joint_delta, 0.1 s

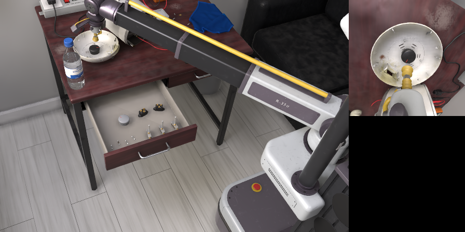R joints -38 97 231 231 -3 -87 98, 818 587 183, 17 6 -98, 85 50 17, 40. Torso joints 404. Camera -392 863 1155, 57 -31 -76, -42 -90 6

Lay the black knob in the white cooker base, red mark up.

R503531475475514543501500
